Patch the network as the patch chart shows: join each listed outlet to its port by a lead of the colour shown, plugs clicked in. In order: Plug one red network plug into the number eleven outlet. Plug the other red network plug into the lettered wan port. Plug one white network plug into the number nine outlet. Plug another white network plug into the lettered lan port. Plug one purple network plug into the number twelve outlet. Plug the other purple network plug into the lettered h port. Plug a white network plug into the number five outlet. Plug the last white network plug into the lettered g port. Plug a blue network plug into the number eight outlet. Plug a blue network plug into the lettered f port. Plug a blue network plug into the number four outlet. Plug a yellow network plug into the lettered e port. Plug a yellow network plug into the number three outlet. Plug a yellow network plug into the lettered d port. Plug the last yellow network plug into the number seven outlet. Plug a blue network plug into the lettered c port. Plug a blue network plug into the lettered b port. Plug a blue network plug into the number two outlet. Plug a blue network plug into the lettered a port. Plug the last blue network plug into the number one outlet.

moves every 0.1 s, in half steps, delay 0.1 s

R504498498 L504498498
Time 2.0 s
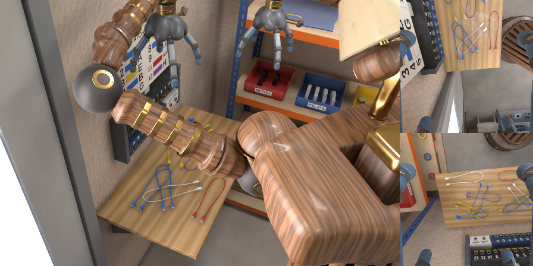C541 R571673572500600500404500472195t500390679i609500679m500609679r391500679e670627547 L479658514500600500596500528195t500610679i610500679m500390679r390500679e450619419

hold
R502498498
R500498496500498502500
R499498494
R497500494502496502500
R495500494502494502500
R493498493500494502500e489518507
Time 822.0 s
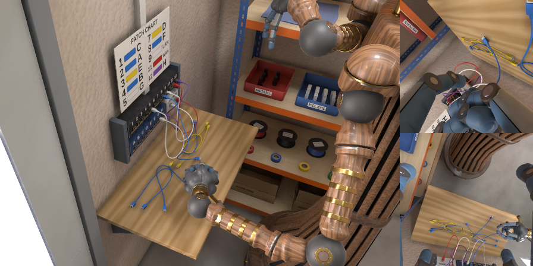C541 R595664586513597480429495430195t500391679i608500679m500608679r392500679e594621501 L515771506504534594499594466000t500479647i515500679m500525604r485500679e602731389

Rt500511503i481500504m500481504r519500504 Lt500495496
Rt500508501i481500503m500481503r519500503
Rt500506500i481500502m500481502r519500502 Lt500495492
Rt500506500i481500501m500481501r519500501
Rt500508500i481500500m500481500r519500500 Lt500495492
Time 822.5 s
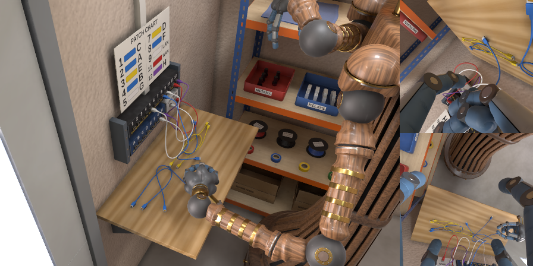C541 R595664586513597480429495430152t500406682i577500685m500577685r423500685e594621501 L515771506504534594499594466000t500479647i515500679m500524605r485500679e602731389

Rt500509500i484500499m500481499r516500499 Lt500495493
Rt500510499i487500498m500482498r513500498
Rt500511498i490500498m500482497r510500498 Lt500495494
Rt500512498i492500498m500482497r508500498 Lt500495495
R502500502t500508498i493500497m500482495r507500497 Lt500495496
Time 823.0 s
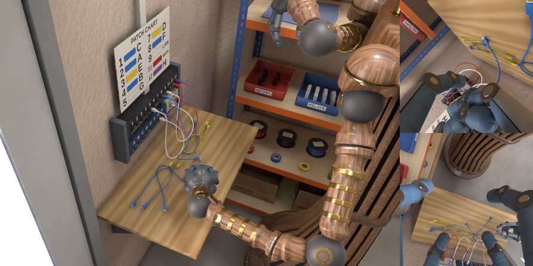C541 R595664586513597480429495430109t500421680i556500683m500550683r444500683e594621501 L515771506504534594499594466000t500479647i515500679m500524604r485500679e602731389

R498506500496504500500i495500497m500483495r505500497 Lt500495496
R490514497494508503500i495500497m500483494r505500497
R479526494490514505500i497500498m500484493r503500498e493500507 Lt500495492
R471536491486518505500m500484492e491494513 L502498502
R463544487482524506500m500485492e487494515 Lt500495492
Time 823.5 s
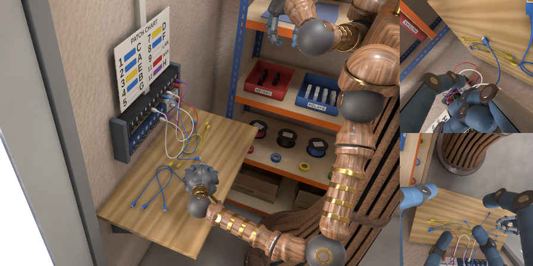C541 R590669584510596473424490436077t500427679i548500679m500524674r452500679e592621502 L515771506504534594499594466000t500479647i515500679m500524605r485500679e602731389

R457550486481528508500m500485491e489488517 Lt500495493
R452552484479530508500m500486490e489482517
R452554482479530508500m500486490e485490517 Lt500495494
R454554482479530510500m500487489e485494517 Lt500495495
R454554482479530510500m500488488e485496517 Lt500495496
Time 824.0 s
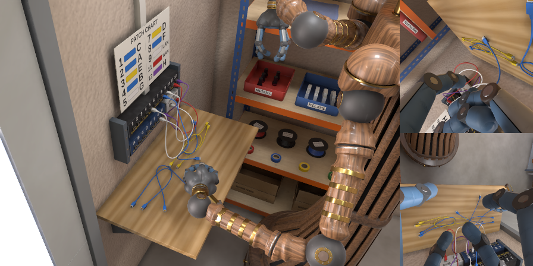C541 R576683578495589454411475462055t500427679i548500679m500502660r452500679e588618507 L515771506504534594499594466000t500479647i515500679m500524604r485500679e602731389

R454554484481530510500m500488488e486496519 Lt500495496
R454554484481530510500m500489487e488488521
R454554482479530510500m500490487e488482525 Lt500495492
R452554484481530508500m500491487e486488525
R454554482481530508500m500491486e484492527 Lt500495492
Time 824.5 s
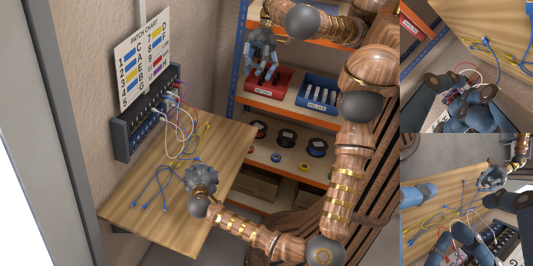C541 R561699572474577441407464494038t500427679i548500679m500486641r452500679e584615514 L515771506504534594499594466000t500479647i515500679m500524605r485500679e602731389

R454554482481530508500m500492486e482500524 Lt500495493
R454554482481530508500m500493486
R454554482481530508500m500494486 Lt500495494
R454554482481530508500m500497489 Lt500495495
R454554480479530510500m500499491e479520518 Lt500495496
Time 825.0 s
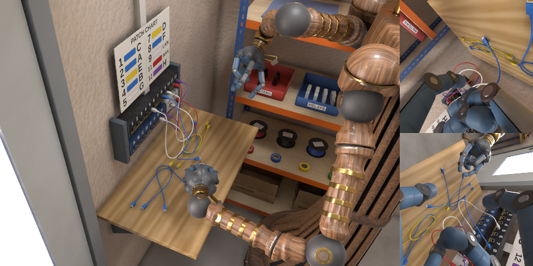C541 R547714566453562437412461526027t500428679i548500679m500475621r452500679e578617521 L515771506504534594499594466000t500479647i515500679m500524604r485500679e602731389

R454556480479532508500m500500494e480520522 Lt500495496
R454556482481530508500e484536505
R454556482481530508500e486542501 Lt500495492
R454556480481530508500e485534509
R454556478482526506500 Lt500495492
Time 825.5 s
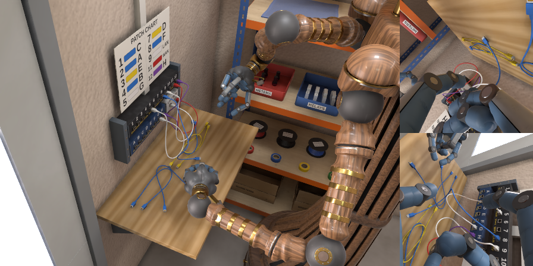C541 R532729561432546442427463557027t500428679i548500679m500474613r452500679e572626525 L515771506504534594499594466000t500479647i515500679m500524605r485500679e602731389

R454556478484522505500e493544491 Lt500495493
R456558478488518505500e507568463
R460560477492512503500e518580448 Lt500495494
R462560475e527586441 Lt500495495
R462558475500504502500e531584445 Lt500495496
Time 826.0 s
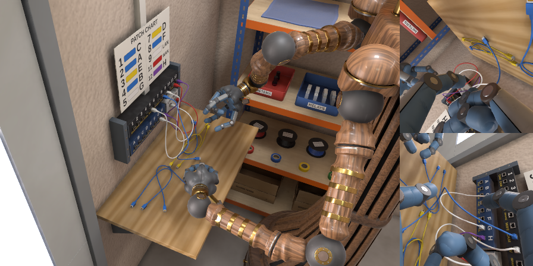C541 R518745554422537449438469572027t500428679i548500679m500474613r452500679e572641520 L515772506504534594499594466000t500479647i515500679m500524604r485500679e602731389

R466552479e532572453
R472544482e527560465
R481532488e522548476 Lt500495492
R489520491e517530482
R496510496e509518491 Lt500495492
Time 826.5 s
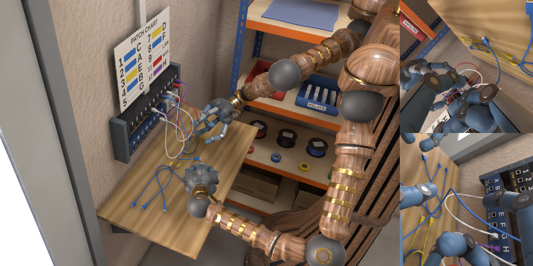C541 R510757549421536450439469573027t500427679i548500679m500474613r452500679e579660510 L515772506504534594499594466000t500479647i515500679m500524605r485500679e602731389

hold
hold
Lt500495494
Rt500514500i491500501r509500501 Lt500495495
Rt500514504i493500502r507500502 Lt500495496
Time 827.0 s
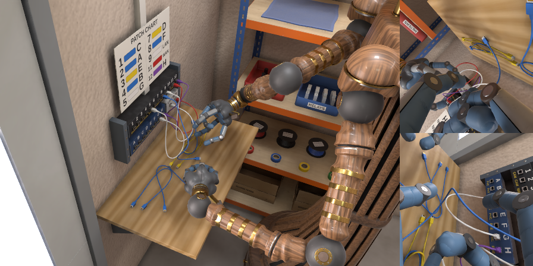C541 R509758549421536450439468573027t500428679i547500679m500474613r453500679e580662509 L515771506504534594499594466000t500479647i515500679m500525604r485500679e602731389

Rt500511505i492500502r508500502 Lt500495496
Rt500515502i492500501r508500501
Rt500520499i492500501r508500501 Lt500495492
Rt500522497i491500500r509500500
Rt500521497i489500499r511500499 Lt500495492
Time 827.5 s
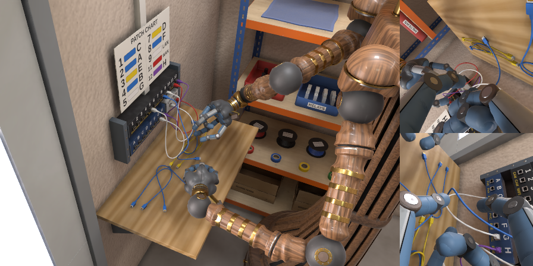C541 R509758548421536450439468573003t500451682i536500681m500474613r464500681e580662509 L515771506504534594499594466000t500479648i515500679m500524605r485500679e602731389

Rt500520496i488500497r512500497 Lt500495493
Rt500520495
Rt500521493 Lt500495494
Rt500520491 Lt500495495
Rt500520490 Lt500495496
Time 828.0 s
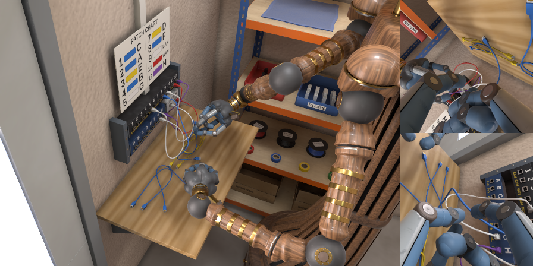C541 R509758548421536450439468573000t500484676i523500679m500474613r477500679e580662509 L515771506504534594499594466000t500479647i515500679m500524604r485500679e602731389

Rt500520488 Lt500495496
Rt500502503
Rt500516489 Lt500495492
Rt500514487
Rt500513488 Lt500495492
